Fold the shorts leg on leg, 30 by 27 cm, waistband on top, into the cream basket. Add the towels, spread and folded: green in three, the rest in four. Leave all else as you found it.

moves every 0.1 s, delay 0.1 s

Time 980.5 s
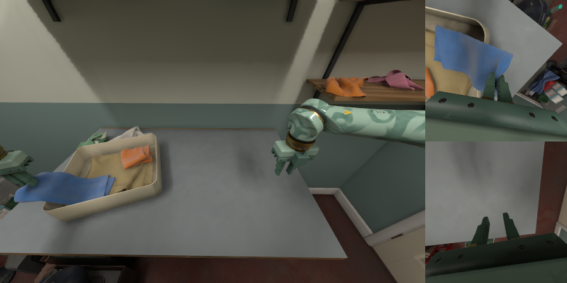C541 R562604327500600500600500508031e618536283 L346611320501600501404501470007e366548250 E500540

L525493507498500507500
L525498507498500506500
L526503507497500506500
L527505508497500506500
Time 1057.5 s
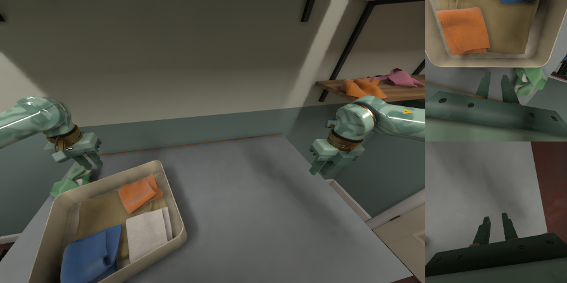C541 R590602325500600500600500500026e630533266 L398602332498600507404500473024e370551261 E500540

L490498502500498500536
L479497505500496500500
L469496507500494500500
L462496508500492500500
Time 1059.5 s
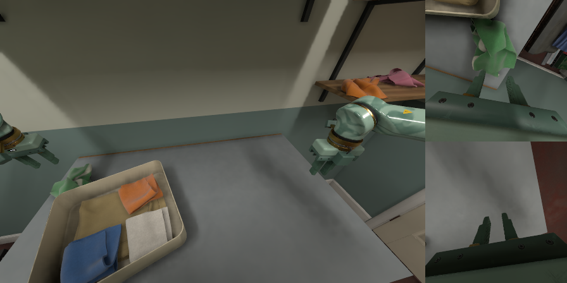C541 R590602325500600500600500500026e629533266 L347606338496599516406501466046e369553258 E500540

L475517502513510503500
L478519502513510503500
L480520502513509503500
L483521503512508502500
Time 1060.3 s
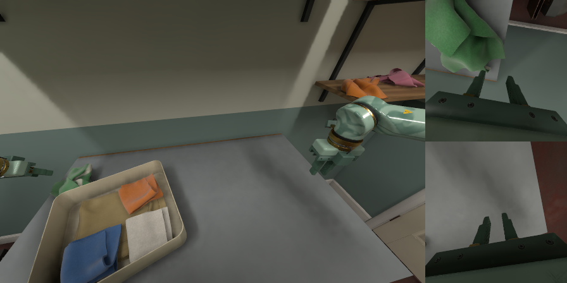C541 R590602325500600500600500500026e629533266 L329625340500586551400504494046e369561254 E500540

L495532503505502500500
L498525502503501500500
L500517501
L500508500
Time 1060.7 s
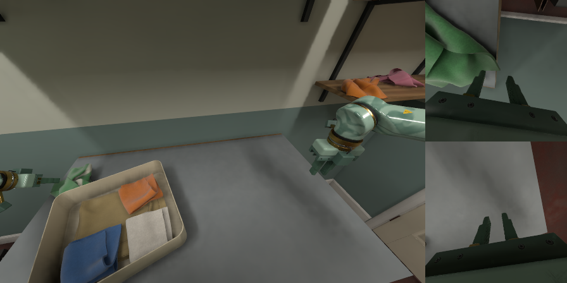C541 R590602325500600500600500500026e630533266 L327637341503582557400505498046e375570262 E500540

hold
hold
hold
hold
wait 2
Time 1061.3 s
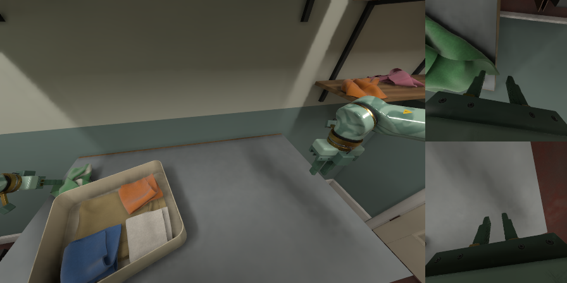C541 R590602325500600500600500500026e629533266 L327640341503582557400505498046e377572265 E500540

hold
L499500500
L499501500
L500502500
L501502499
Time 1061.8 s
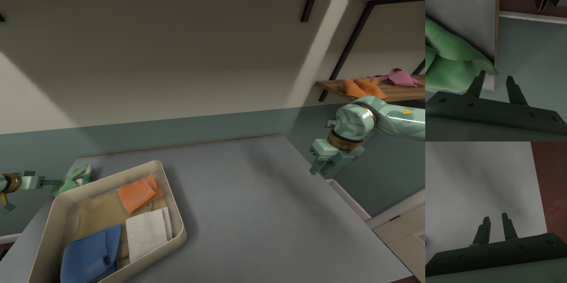C541 R590602325500600500600500500026e629533266 L327641341503582557400505498046e378572267 E500540

L500502499
L500502499
hold
hold
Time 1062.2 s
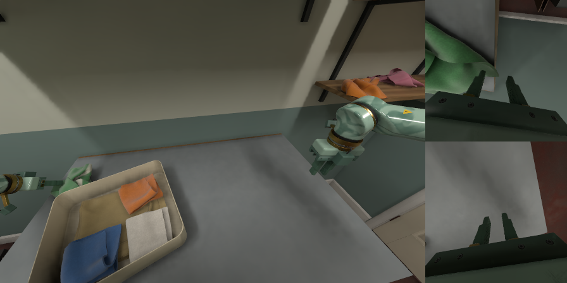C541 R590602325500600500600500500026e629533266 L327642341503582557400505498046e379572268 E500540

hold
L500500500500500500460
L500500500500500500460
L500500500500500500460
hold
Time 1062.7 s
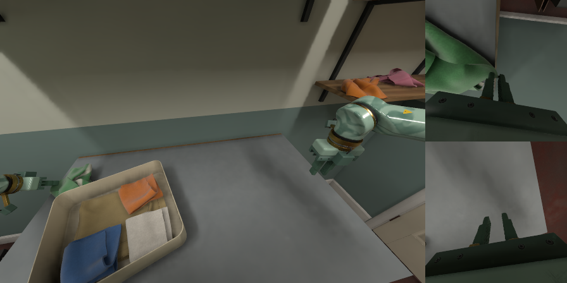C541 R590602325500600500600500500026e629533266 L327642341503582557400505498010e380572269 E500540

L500501499
L500501499
L501502499
hold
hold
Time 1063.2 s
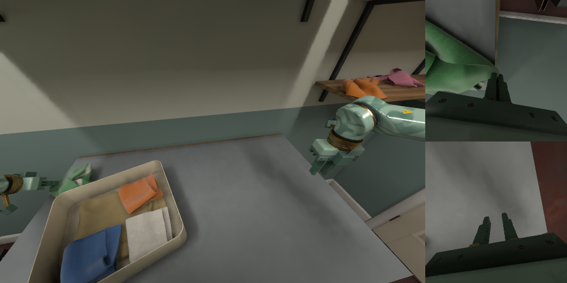C541 R590602325500600500600500500026e629533266 L327642341503582558400505498003e380572269 E500540

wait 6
L501502499
hold
hold
L500492499498500500500
L503481499497501501500
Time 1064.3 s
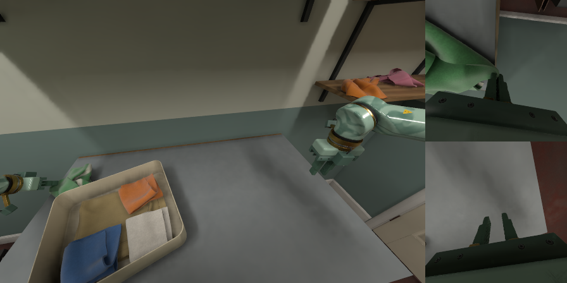C541 R590602325500600500600500500026e629533266 L327642341503582558400505498003e380572268 E500540

L507470498496501501500e477485467
L511464498495501500500
L513461498494502500500
L515463499494503501500
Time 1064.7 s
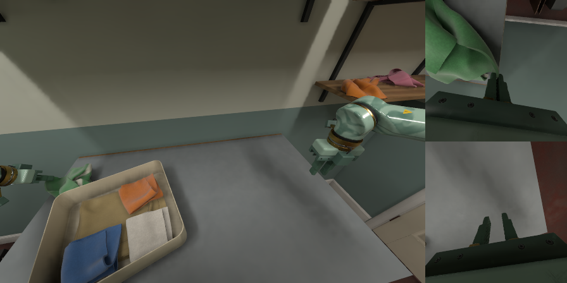C541 R590602325500600500600500500026e630533266 L329631341502585553400503498003e371566256 E500540

L516464499495505501500
L519464500496507501500
L521464501495508501500
L523465502495508501500
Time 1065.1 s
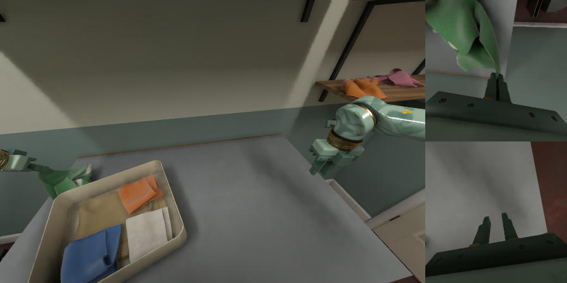C541 R590602325500600500600500500026e629533266 L336615340503589546400501505003e367558251 E500540

L524466503495508501500
L525467503496507501500
L525467505497508501500
L525468506498509500500
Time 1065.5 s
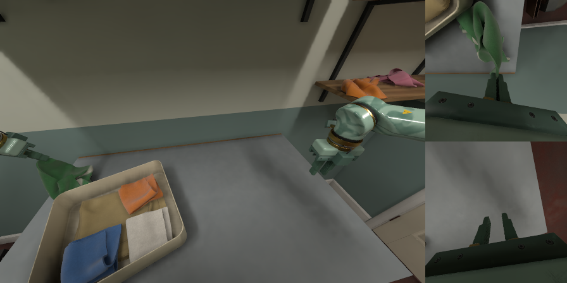C541 R590602325500600500600500500026e629533266 L347601342506592539401500515003e367554251 E500540

L526469508499509500500
L527470508500508500500
L527471509500508499500
L528471509501509499500
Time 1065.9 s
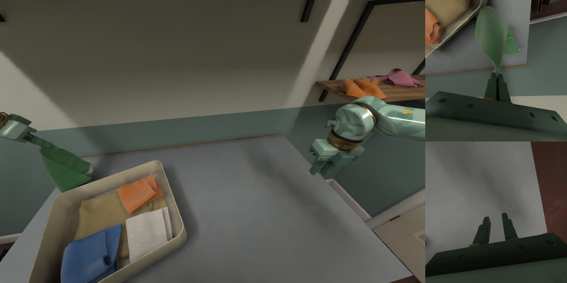C541 R590602325500600500600500500026e629533266 L356589344509593537403499526003e368552255 E500540

L529472510501509499500
L530473510501509499500
L531474511501509499500
L530475511501508500500
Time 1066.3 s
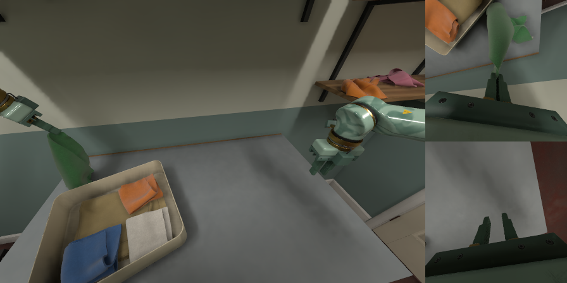C541 R590602325500600500600500500026e629533266 L370575349516592536408500540003e371550262 E500540

L523481509501506500500
L515488506500505500500
L507494503
L503498501
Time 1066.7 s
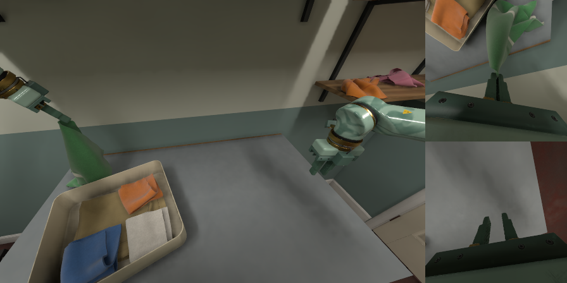C541 R590602325500600500600500500026e629533266 L380567353519592535412500548002e374547268 E500540

hold
hold
hold
hold
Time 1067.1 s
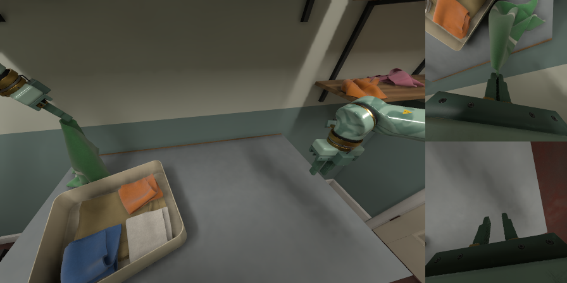C541 R590602325500600500600500500026e629533266 L381567354519592535413500549002e374547269 E500540

hold
L500500499
hold
hold
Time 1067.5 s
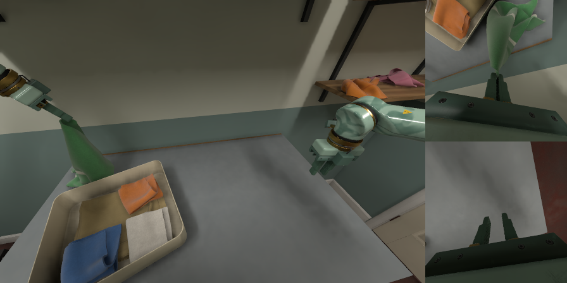C541 R590602325500600500600500500026e629533266 L381567354519592535413500549002e374547269 E500540

L500499499
hold
hold
hold
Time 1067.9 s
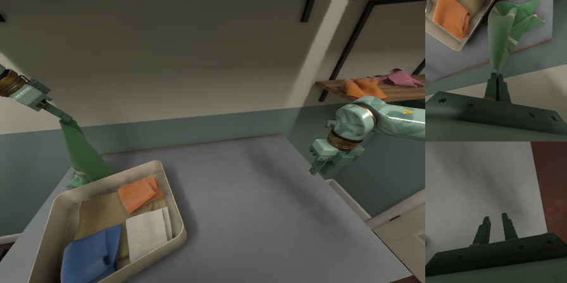C541 R590602325500600500600500500026e629533266 L381567353519592535413500549002e374547269 E500540

hold
hold
hold
hold
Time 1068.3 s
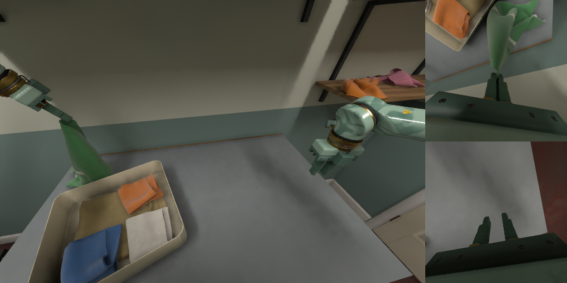C541 R590602325500600500600500500026e629533266 L381567353519592535413500549002e374547269 E500540

hold
hold
hold
hold
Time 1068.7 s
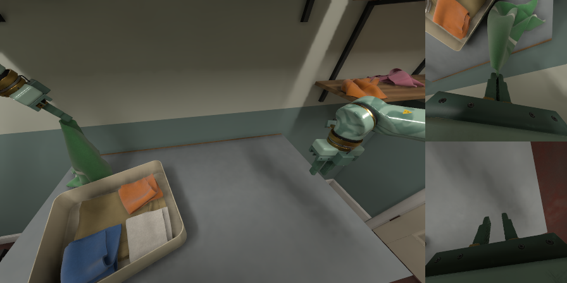C541 R590602325500600500600500500026e629533266 L381567353519592535413500549002e374547269 E500540

hold
hold
hold
hold
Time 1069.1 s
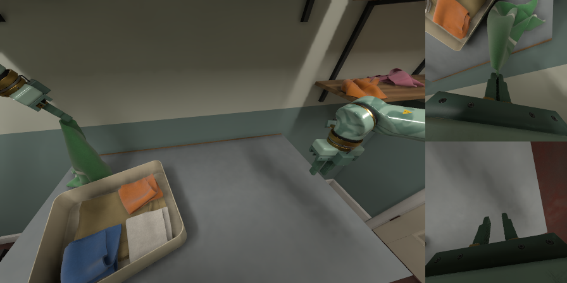C541 R590602325500600500600500500026e629533266 L381567353519592535413500549002e374547269 E500540

hold
hold
hold
hold
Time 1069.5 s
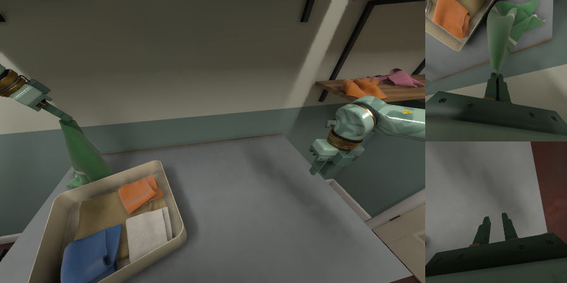C541 R590602325500600500600500500026e629533266 L381567353519592535413500549002e374547269 E500540

hold
hold
hold
hold
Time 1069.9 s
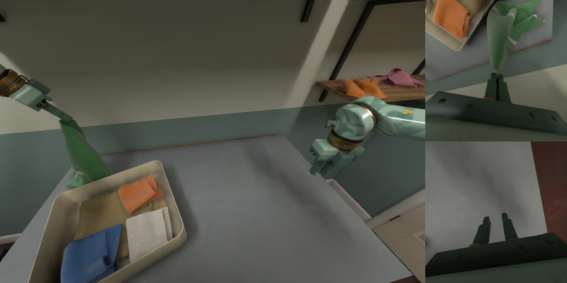C541 R590602325500600500600500500026e629533266 L381567353519592535413500549002e374547269 E500540

hold
hold
hold
hold
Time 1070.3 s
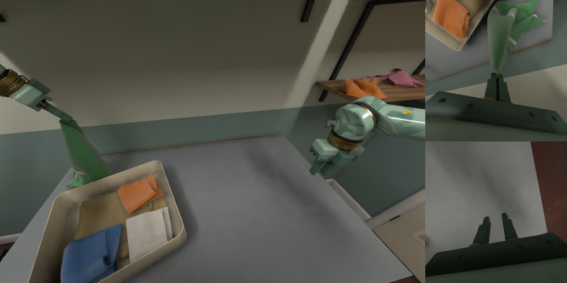C541 R590602325500600500600500500026e629533266 L381567353519592535413500549002e374547269 E500540

L509496503502502501500
L519493508503504503500
L529490513504506505500
L535488516505507507500
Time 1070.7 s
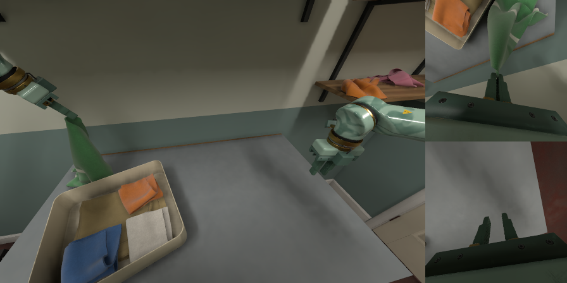C541 R590602325500600500600500500026e630533266 L385565355518591536414497551002e375547270 E500540

L538488516505507507500
L539489516506507507500
L539490516506507507500
L539492516506508507500
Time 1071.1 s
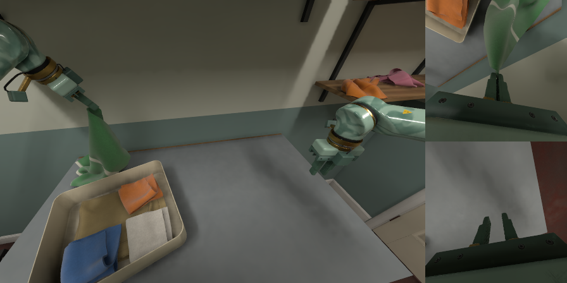C541 R590602325500600500600500500026e629533266 L403560363512590542422482560002e380546277 E500540

L539494515505507507500e516496517
L539495514504507507500
L540496512503507506500
L540497511502506506500
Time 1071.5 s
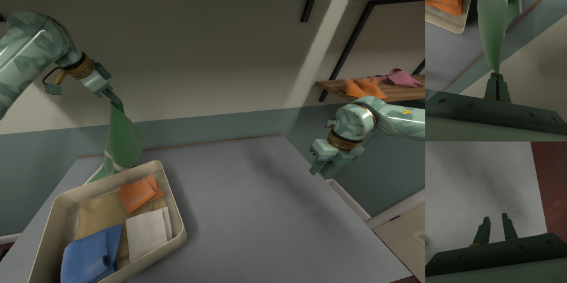C541 R590602325500600500600500500026e629533266 L420558370508588547431471566002e388545285 E500540

L541498510502505506500
L542498508502506506500
L543498506502506506500
L543498505501506506500
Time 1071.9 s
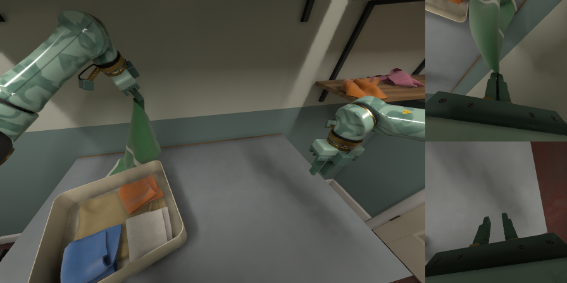C541 R590602325500600500600500500026e629533266 L438557374504587549440463571002e398543293 E500540

L542498505501506506500
L542498505502506506500
L543499503501506505500
L543499502501507503500
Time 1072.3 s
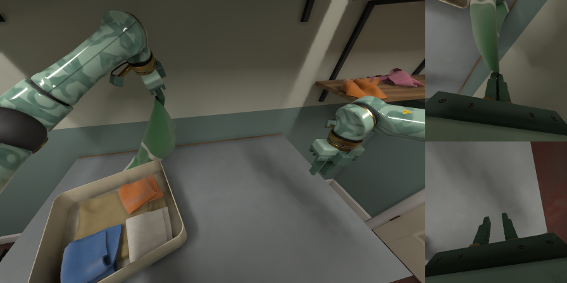C541 R590602325500600500600500500026e629533266 L455557376500587550449457575002e411541300 E500540

L543499501501507501500
L543499500501507501500
L544498499500508501500
L545499498500508500500
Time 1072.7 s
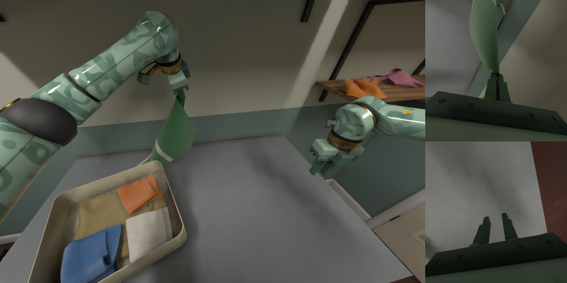C541 R590602325500600500600500500026e629533266 L476556377503586550459455580002e424539304 E500540

L544499497501507500500
L542499496501507501500
L533499496500506501500
L521499496500504500500
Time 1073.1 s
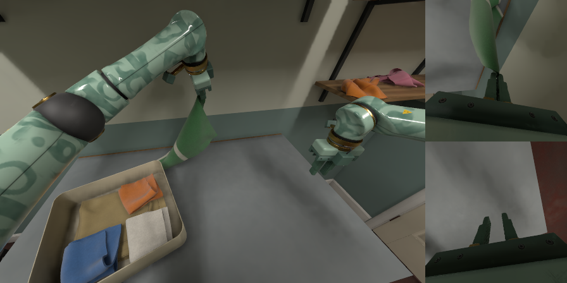C541 R590602325500600500600500500026e629533266 L495556376507587549469455584002e438537306 E500540

L510499498
L502499499
hold
hold
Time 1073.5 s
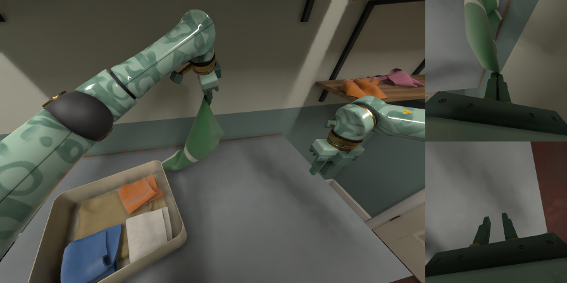C541 R590602325500600500600500500026e629533266 L499556376509586549470455584002e442537306 E500540

hold
hold
hold
hold
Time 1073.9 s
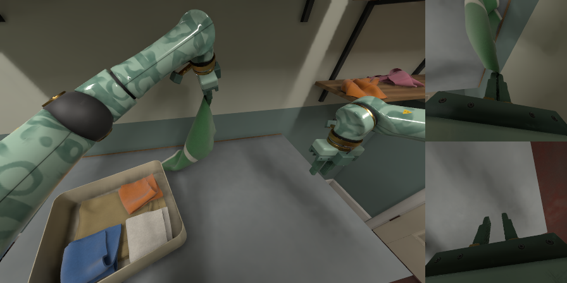C541 R590602325500600500600500500026e629533266 L498556376509587549470455584002e442537306 E500540

hold
hold
hold
hold
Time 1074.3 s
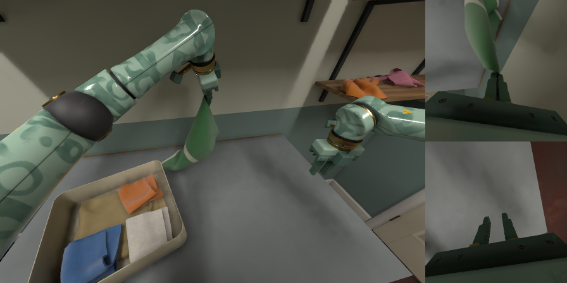C541 R590602325500600500600500500026e629533266 L498556376509587549470455584002e442537306 E500540

B499498501
B496494504
B492488507
B488481510
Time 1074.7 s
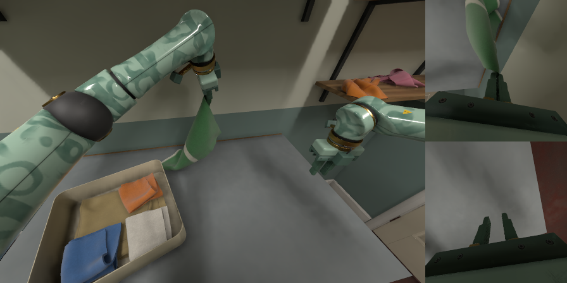C541 R590602325500600500600500500026e629533266 L499556376509587549470455584002e442537306 E500540

B485476513
B482471515
B480467517
B478464519
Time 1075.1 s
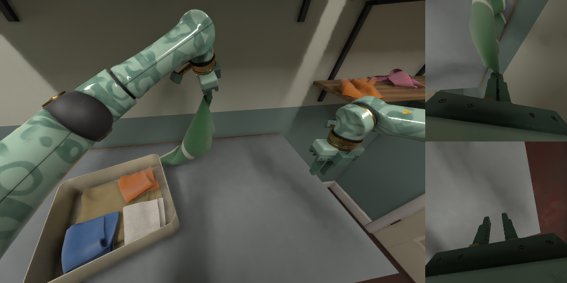C541 R590602325500600500600500500026e628533266 L499556376509587549470455584002e441537307 E500540

B476462520
B476461521
B476461521
B476462520
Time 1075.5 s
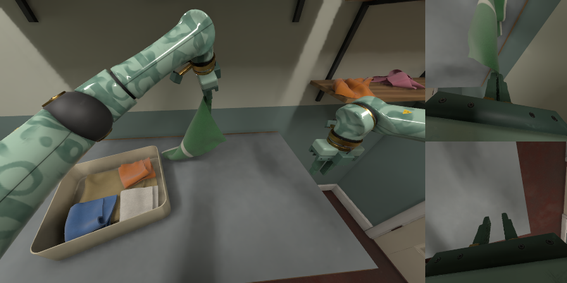C541 R590602325500600500600500500026e629534266 L498556376509587549470455584002e442537306 E500540

B478464519
B480467517
B482471515
B485476513
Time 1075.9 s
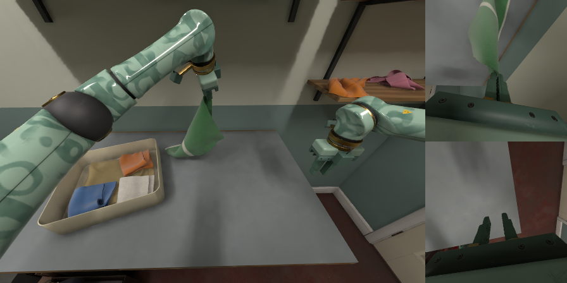C541 R590602325500600500600500500026e628534266 L498556376509587549471455584002e441537307 E500540

B488481511
B491487507
B495493504
hold
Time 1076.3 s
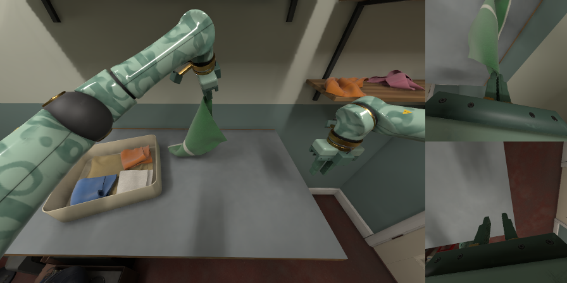C541 R590602325500600500600500500026e629534266 L498556376509587549471455584002e442537306 E500540

hold
hold
hold
hold
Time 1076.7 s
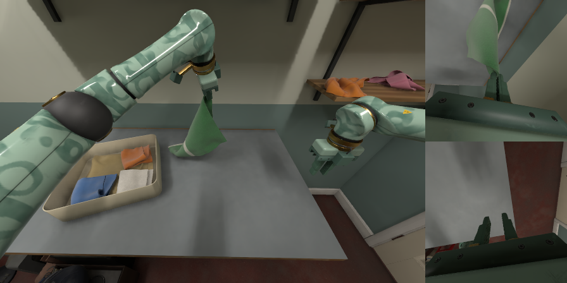C541 R590602325500600500600500500026e629533266 L498556376509587549471455584002e442537306 E500540

hold
hold
hold
hold
